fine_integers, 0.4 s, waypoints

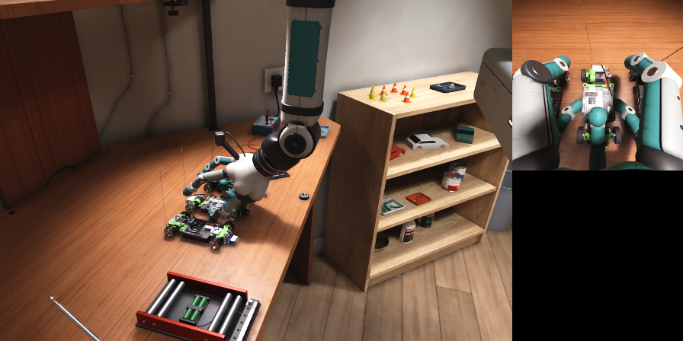R 610 -108 25, 71 0 -70, -57 -59 -57, 71, tips 0 -74 146, 70 -23 147, 22 28 150, 13 -17 93, -30 -11 149. Camera 295 548 475, 29 -84 -46, -95 -32 -1
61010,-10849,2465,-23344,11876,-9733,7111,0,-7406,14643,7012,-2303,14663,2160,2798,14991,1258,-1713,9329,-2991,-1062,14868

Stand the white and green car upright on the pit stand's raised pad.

59171,-10780,7428,-23340,11873,-9730,5622,0,-7428,14640,6957,-2257,14667,1623,2319,14833,1263,-1647,9292,-2395,-684,14669
